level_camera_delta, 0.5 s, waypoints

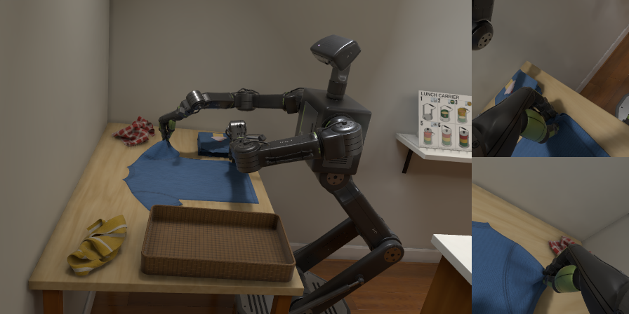R -221 644 1704, -5 100 5, -96 -6 26, 0, tips 15 39 126, 22 50 126, 3 48 124, -13 47 121, -28 49 109. L 108 706 1663, -1 100 3, -19 3 -98, 10, tips 15 -31 124, 21 -56 126, 4 -57 125, -13 -55 122, -28 -57 109. Base. Camera 722, 5 38 93, 99 -13 0

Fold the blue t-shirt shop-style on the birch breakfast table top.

R500500500t504536483i497480491m502493496r500500500l500500500 L499503497500500500490t500492500i500508499m500508500r500507499l500507500 B500500500
